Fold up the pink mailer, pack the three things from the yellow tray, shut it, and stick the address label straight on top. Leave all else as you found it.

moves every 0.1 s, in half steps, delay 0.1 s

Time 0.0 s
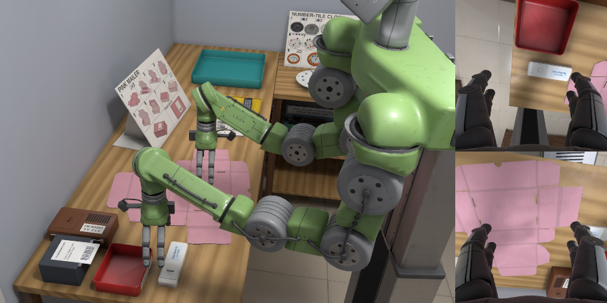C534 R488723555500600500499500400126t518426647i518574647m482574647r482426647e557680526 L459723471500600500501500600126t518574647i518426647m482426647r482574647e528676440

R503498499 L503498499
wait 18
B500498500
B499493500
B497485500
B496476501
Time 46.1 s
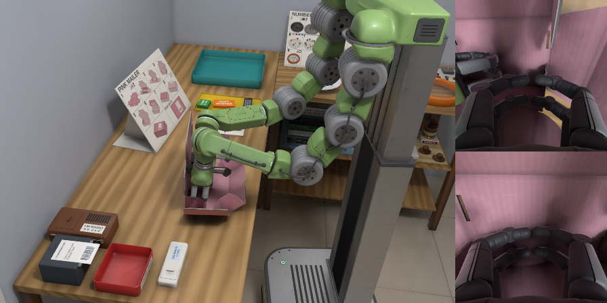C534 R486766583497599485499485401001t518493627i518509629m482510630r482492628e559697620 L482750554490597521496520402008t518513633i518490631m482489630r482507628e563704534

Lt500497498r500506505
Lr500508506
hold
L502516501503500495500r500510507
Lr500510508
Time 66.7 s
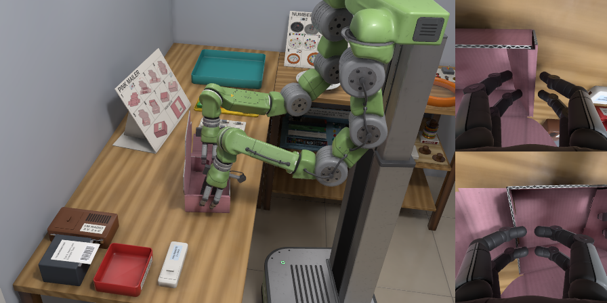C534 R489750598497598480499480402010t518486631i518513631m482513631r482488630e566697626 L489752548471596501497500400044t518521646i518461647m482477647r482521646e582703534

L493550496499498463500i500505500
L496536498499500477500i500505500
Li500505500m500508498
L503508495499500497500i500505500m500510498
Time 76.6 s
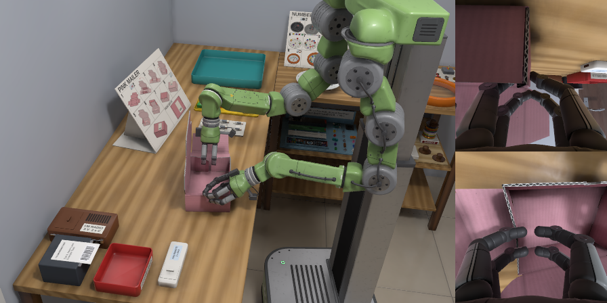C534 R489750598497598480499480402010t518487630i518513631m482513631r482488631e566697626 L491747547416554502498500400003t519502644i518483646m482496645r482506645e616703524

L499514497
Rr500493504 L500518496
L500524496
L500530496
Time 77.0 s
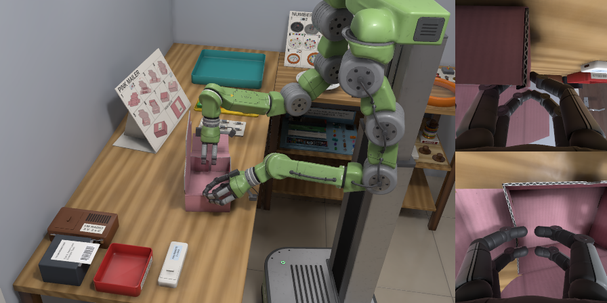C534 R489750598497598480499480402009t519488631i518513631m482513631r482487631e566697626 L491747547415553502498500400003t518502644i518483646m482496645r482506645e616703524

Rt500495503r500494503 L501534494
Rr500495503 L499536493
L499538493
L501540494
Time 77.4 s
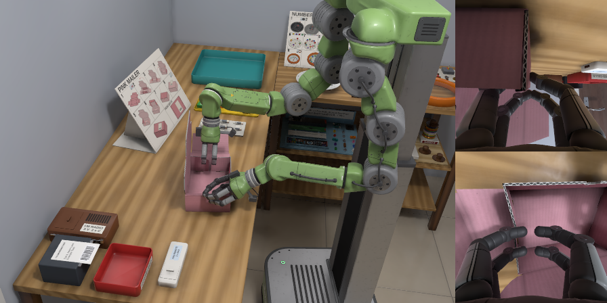C534 R489750598497598480499480402009t519487630i518513631m482513631r482485632e565697626 L491748547415552502498501400003t517501644i518483646m482496645r482506645e616703524

Rr500497502
L501536494
hold
Rr500498502
hold
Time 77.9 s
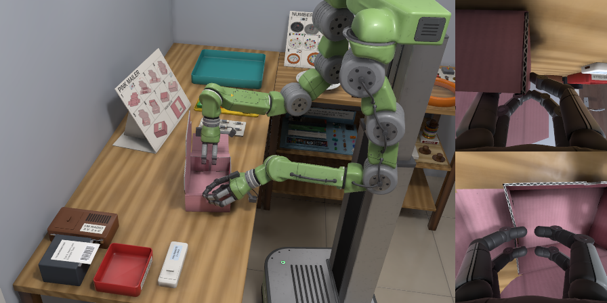C534 R489750598497598480499480402009t519487630i518513631m482513631r482485631e565697626 L491749547415552503498501400003t517502644i518483646m482496645r482506645e616703524

hold
Rt500495504
R504512500r500498502 L500536496
R502480505r500498501 L501532503
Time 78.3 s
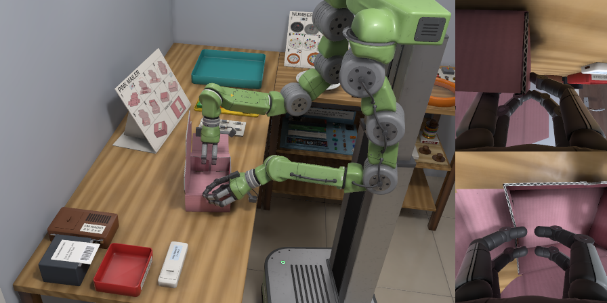C534 R489750598497598480499480402009t518487630i518513631m482513631r482486631e565697626 L491749547415552503498501400003t517502644i518483646m482496645r482506645e616703524

R499444511 L502530510
R492414519t500499500r500501499 L500526509
R492412528500500500500t500503497r500502498 L502522505
R494426549502500501500t500504497 L502522501
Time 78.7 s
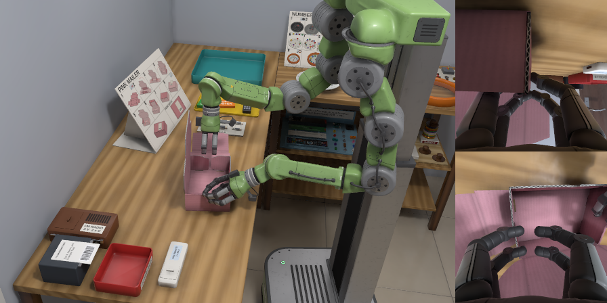C534 R489738601497598480499480402014t519483633i518513631m482513631r482485632e565695627 L491749549415553502498501400003t517503644i518484645m482497645r482506645e616703523

R498442572504500500500
R503456585506500501500
R505464589506500501500
R506466591508500502500
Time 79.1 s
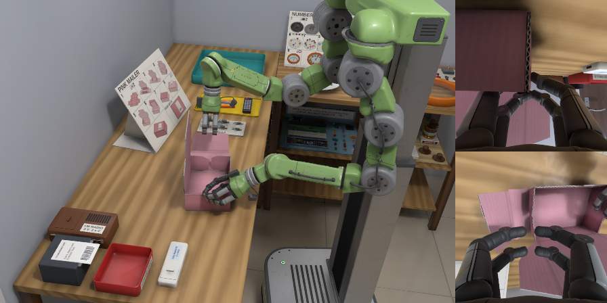C534 R490727615496598482499482402010t519486631i518513631m482513631r482486631e564689629 L491748549415553502498500400003t517503644i518485645m482497645r482506645e616703523

R504468586508500502500
R501480555
R500494522
R498500504
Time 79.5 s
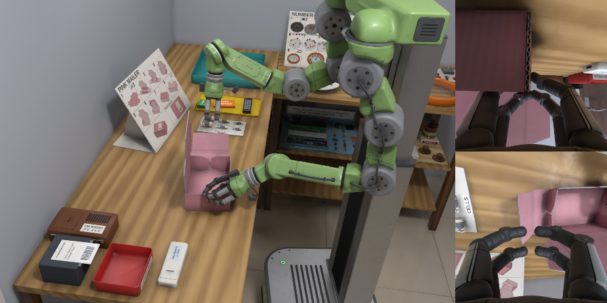C534 R491721629494599486499486401010t519487631i518513631m482513631r482486631e566685633 L491748549415553502498500400003t517503645i518485645m482497645r482506645e615703523

hold
hold
Rt500493506i500507506m500507506r500494506
Rt500477515i500526516m500525516r500475516
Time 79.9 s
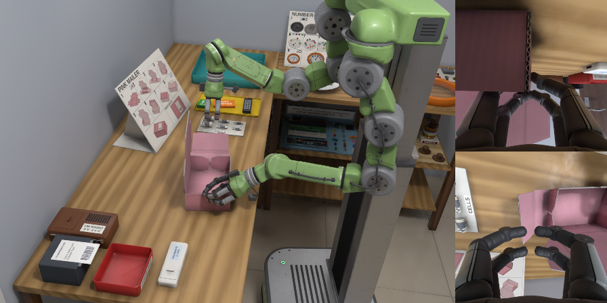C534 R491721629495599486499486401010t519486631i518513631m482513631r482486631e566685633 L491748549415553502498500400003t517503644i518485645m482497645r482506645e615703523

Rt500456517i500542517m500542517r500459517
Rt500450509i500548510m500548510r500452510
Rm500534502
Rt500481497i500522497m500522497r500478497 Lr500467477
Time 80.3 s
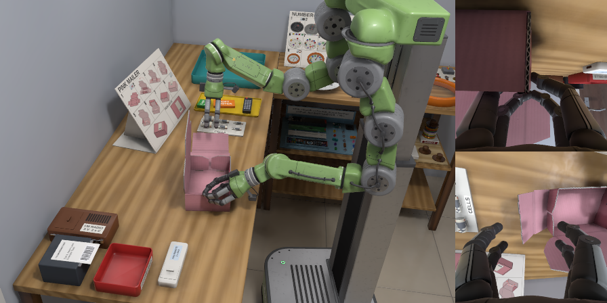C534 R491721629495599486499486401092t519445649i518552649m482552650r482448649e566685633 L491748549415553502498500400003t517503644i518485645m482497645r482506645e615703523

Lm500531477r500468477
hold
R496502503t500505500i500498499m500499499r500502499
R498502512t500514500i500491500m500492500r500509500
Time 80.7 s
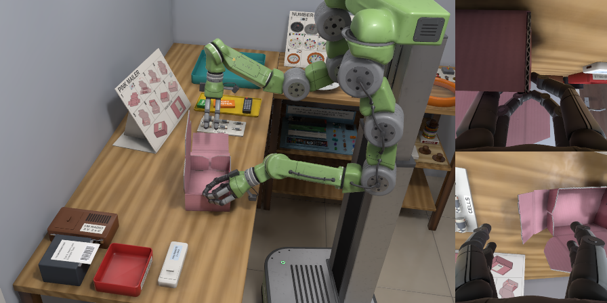C534 R491721629495599486499486401126t519426647i518573646m482574647r482427647e566685633 L491748549415553502498500400003t517503644i518485645m482497645r482506645e615703523

R498504521t500514500i500488500m500489500r500512500 Lm500532477
R498504529t500510500i500488500m500489500r500512500
R498504529t500505500i500488500m500489500r500511500 Lr500467477
R498502529t500503500i500488500m500489500r500512500
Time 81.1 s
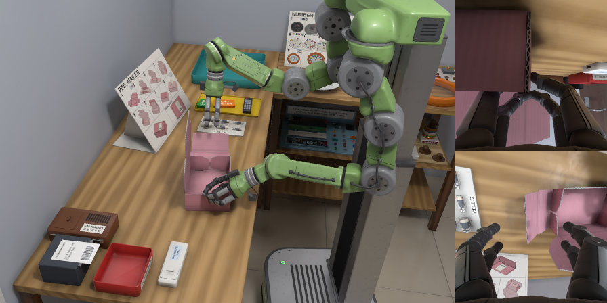C534 R491721634495599486499486401102t519442647i518559647m482561647r482441647e566685634 L491748549415553502498500400003t517503644i518485645m482497645r482506645e615703523

R497504528t500504500i500488500m500489500r500512500
R497504528502500501500t500505500i500488500m500489500r500512500
R498504529t500507500i500488500m500489500r500512500
R498502529t500508500i500488500m500489500r500512500
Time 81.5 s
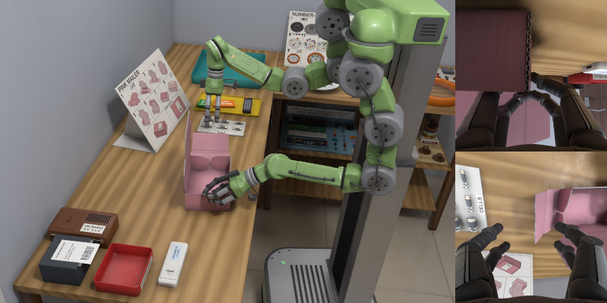C534 R491722639494599487499486401082t519447647i518545647m482548647r482455647e565685635 L491748549415553502498500400003t517503644i518485645m482497645r482506645e615703523

R498502530t500509500i500489500m500489500r500511500
R497504528t500509500i500495500m500489500r500505500
R497504528503500499500t500509500i500496500m500495500r500504500
R497504528t500510500m500496500
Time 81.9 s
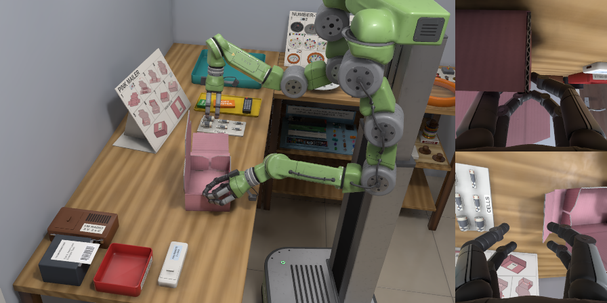C534 R491722645494599487499487401060t519458647i518534647m482535647r482465647e565684636 L491748549415553502498500400003t517503644i518485645m482497645r482506645e615703523

R498504529t500502499i500494499m500494499r500506499
R498508529t500510498i500482496m500481496r500518496
R498512526t500504500i500500501m500499500r500501500
R497516523503502499500t500509499i500494499m500494499r500507499
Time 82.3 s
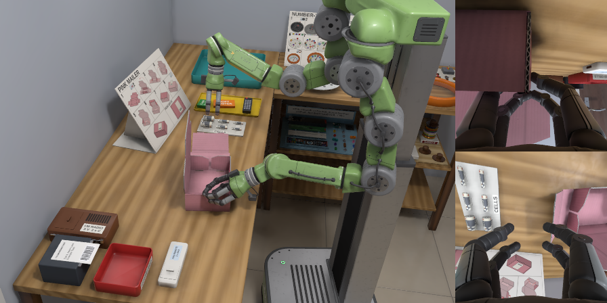C534 R491723651494599488499488401040t519467646i518524645m482524645r482476645e565684638 L491748549415553502498500400003t517503644i518485645m482497645r482506645e615703523

R497522519t500499501i500509502m500509502r500491502
R497526514504500500500
R500530509504500500500m500507501
R499532506504500500500t500499500i500503500m500503500
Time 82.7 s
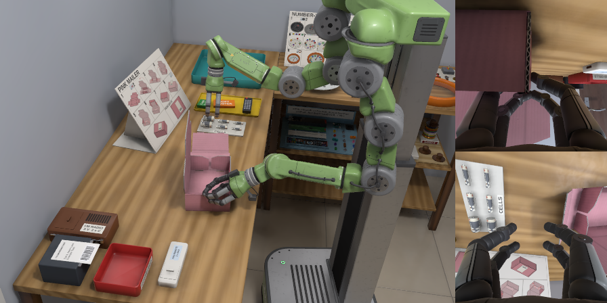C534 R491727654495599489499489401044t519469647i518529647m482529647r482471646e564686639 L491748549415553502498500400003t517503644i518485645m482497645r482506645e615703523

R498532504504500500500
R497532501
R497538501503500499500
R496558498e509516496
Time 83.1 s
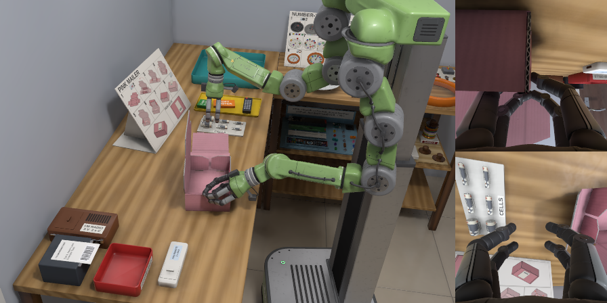C534 R491734655495600492499492400048t519468647i518532647m482532647r482468647e565689638 L491748549415553502498500400003t517503644i518485645m482497645r482506645e615703523

R497580494
R499584477495500502500
R499566459489500503500
R499528434484500505500
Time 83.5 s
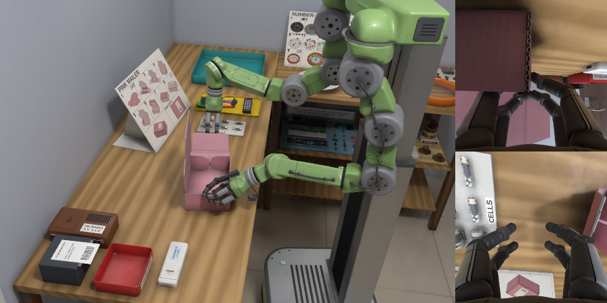C534 R491749652495599490499490400048t519468647i518532647m482532647r482468647e567693637 L491748549415553502498500400003t517503644i518485645m482497645r482506645e615703523

R498492418477498506500
R498466413476498508500
R496454417477498508500
R496452417480498517500
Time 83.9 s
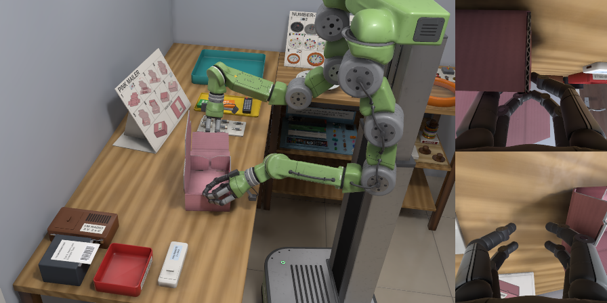C534 R491746635490597476500476403048t519468647i518532647m482532647r482468647e571696635 L491748549415553502498500400003t517503644i518485645m482497645r482506645e615703523

R497460419485498524500
R502474424495498531500
R501484433506502535500
R502494440512504538500
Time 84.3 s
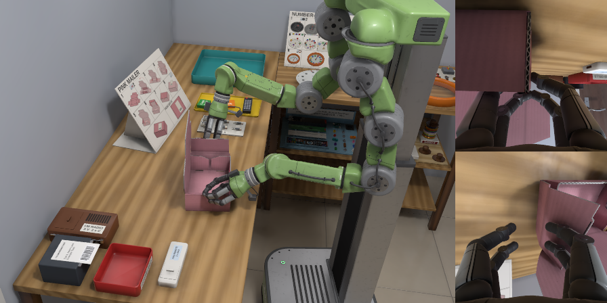C534 R490739621476592470506470405047t519468647i518531647m482532647r482468647e579698632 L491748549415553502498500400003t517503644i518485645m482497645r482506645e615703523

R502498449514506537500
R504506462514508537500
R503512472515510535500
R505516478515512535500i500505501
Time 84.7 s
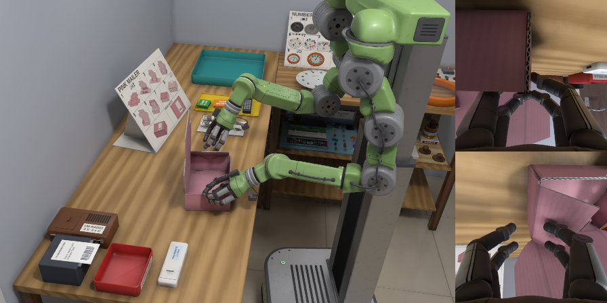C534 R490738610449584482507484402043t519468647i518527645m482532647r482468647e594700632 L491748549415553502498500400003t517503645i518485645m482497645r482506645e615703523

R505520482515512535500i500507502
R506528485515512535500i500509502
R504536488513510536500i500511502
R504544493510510537500i500510502
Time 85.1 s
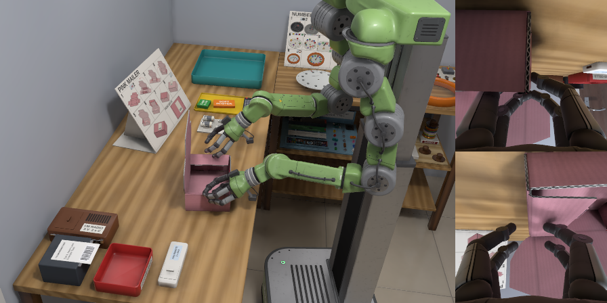C534 R491740607431572494502494400043t519468647i518527645m482532647r482468647e605701637 L491748549415553502498500400003t517503645i518485645m482497645r482506645e615703523

R506548497508508536500i500508502
R504536500506504523500
Ri500501500
R496508503i500498500
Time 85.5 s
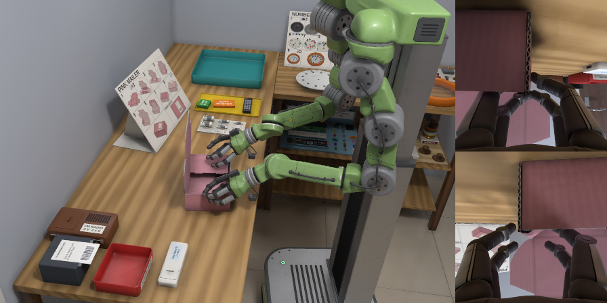C534 R492746605416555501498500400054t519468647i518538648m482532647r482468647e610702643 L491748549415553502498500400003t517503645i518485645m482497645r482506645e615703523

Ri500497500
R496504503500500500500i500496500
R496504503i500495499
Ri500495499
